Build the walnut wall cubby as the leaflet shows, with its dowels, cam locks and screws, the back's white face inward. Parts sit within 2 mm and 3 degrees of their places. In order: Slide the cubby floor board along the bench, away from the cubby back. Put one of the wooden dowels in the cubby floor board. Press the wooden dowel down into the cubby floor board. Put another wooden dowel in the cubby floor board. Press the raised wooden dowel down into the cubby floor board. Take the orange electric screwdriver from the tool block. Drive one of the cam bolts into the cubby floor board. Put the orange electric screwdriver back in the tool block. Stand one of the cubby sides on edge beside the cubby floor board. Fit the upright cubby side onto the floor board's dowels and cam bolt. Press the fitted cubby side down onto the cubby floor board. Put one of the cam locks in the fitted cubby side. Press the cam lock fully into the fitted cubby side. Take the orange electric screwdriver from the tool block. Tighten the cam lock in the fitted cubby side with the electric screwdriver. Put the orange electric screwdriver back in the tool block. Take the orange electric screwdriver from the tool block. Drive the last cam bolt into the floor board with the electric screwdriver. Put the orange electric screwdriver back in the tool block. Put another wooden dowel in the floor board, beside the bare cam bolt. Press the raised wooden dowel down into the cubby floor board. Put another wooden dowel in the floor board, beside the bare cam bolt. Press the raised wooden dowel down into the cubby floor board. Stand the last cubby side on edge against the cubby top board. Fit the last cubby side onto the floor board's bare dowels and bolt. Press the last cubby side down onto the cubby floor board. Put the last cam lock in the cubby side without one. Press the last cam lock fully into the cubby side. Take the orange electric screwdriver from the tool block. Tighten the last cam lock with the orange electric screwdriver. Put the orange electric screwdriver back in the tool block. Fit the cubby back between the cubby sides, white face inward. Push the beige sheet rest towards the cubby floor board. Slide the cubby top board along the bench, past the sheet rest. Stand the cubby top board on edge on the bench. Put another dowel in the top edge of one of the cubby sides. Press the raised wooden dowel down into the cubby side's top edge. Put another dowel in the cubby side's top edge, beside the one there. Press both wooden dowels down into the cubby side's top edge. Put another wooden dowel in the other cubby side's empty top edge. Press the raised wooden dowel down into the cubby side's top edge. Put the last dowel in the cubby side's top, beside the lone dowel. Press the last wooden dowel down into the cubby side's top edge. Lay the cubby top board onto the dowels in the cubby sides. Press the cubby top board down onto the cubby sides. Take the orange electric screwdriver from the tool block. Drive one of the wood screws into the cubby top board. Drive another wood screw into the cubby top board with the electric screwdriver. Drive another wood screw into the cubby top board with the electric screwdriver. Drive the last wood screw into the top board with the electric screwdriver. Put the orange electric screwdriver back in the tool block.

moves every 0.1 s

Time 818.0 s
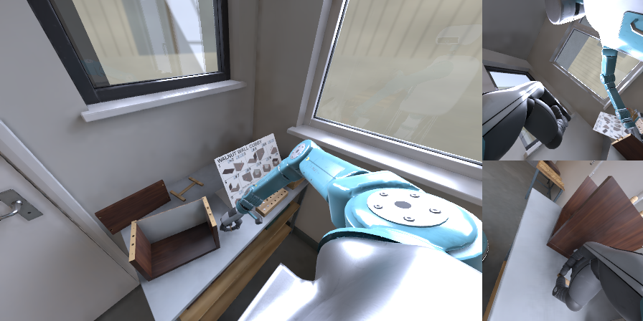C537 R487675352500600500402500480000t518536606i519554608m507543564e548569343 L416575257539551577465585461000t521456580i517452624m506456574e425609169 E456537

hold
hold
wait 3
R500490500
R500479500499500500500
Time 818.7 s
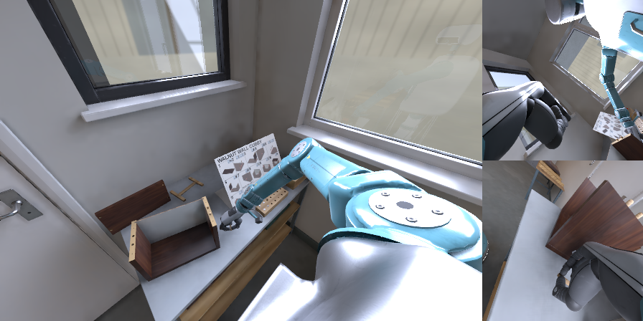C537 R487672352500600500402500480000t518536606i519554608m507543564e548567344 L416575257539551577465585461000t521456580i517452624m506456574e425609169 E456537

R499470501498501501500
R499467502495503502500
R499466503492506505500
R499466505489509507500
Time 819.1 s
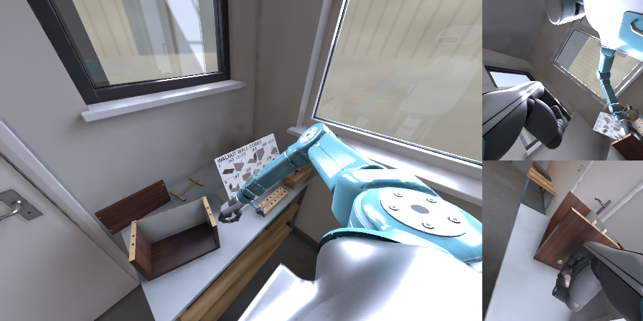C537 R487658352494600492401493487000t518536606i519554608m507543564e553557346 L416575257539551577465585461000t521456580i517452624m506456574e425609169 E456537

R499466506487510507500
R498466506487510507500
R497467505487510508500e522496495
R498468505488510508500e523498494
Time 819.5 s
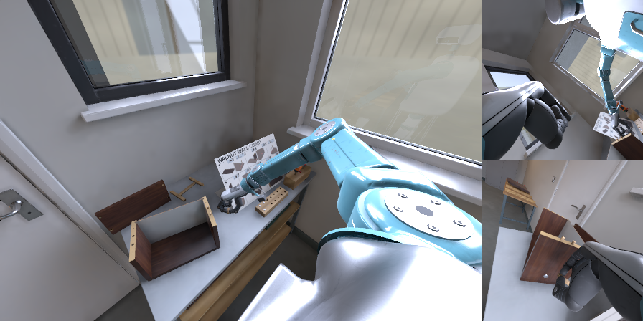C537 R485644354481595475402482504000t518536606i519554608m507543564e561553345 L416575257539551577465585461000t521456580i517452624m506456574e425609169 E456537

R500468506488510507500
R498467506487510508500
R497468505487510508500
R497469504487510508500
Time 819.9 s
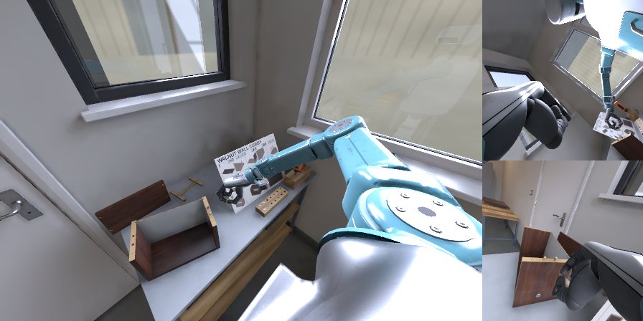C537 R484630356467587463406474522000t518536606i519554608m507543564e569551343 L416575257539551577465585461000t521456580i517452624m506456574e425609169 E456537

R495472502488510508500
R492477500488510508500i501496498m500501500
R488484498487510507500
R484490495487510507500
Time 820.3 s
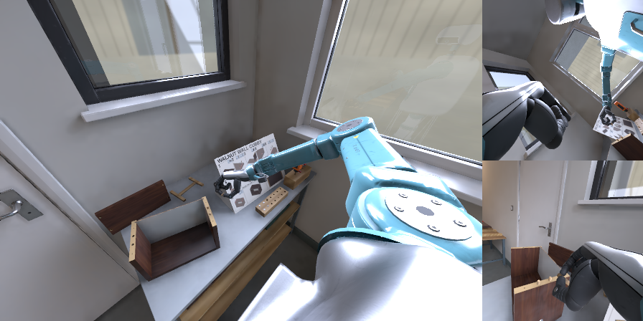C537 R479620355452574454414470541000t518536606i519554608m507544564e573551341 L416575257539551577465585461000t521456580i517452624m506456574e425609169 E456537

R480494493488510508500
R478496491488510508500
R478497490488510508500
R478497491488510508500
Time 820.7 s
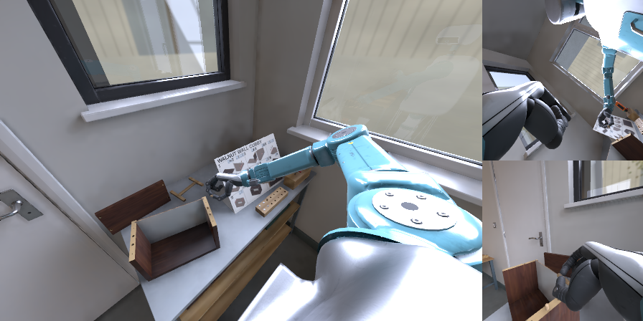C537 R470618351437560450425470558000t518536606i519554608m507544564e571556341 L416575257539551577465585461000t521456580i517452624m506456574e425609169 E456537

R478497491488510508500
R478497490488510508500
R478497490487510507500
R478497490487510507500
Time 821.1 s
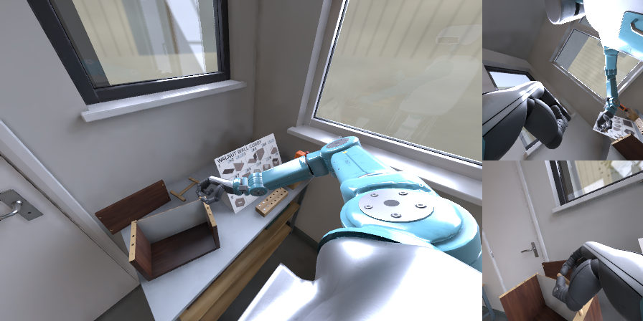C537 R460616347425543450437475573000t518536606i519554608m507544564e569563340 L416575257538551577465585461000t521456580i517452624m506456574e425609169 E456537

R478497491488511508500
R478497490488511508500e490523495
R478498490488511508500e489522495
R477497490488510508500e488523494
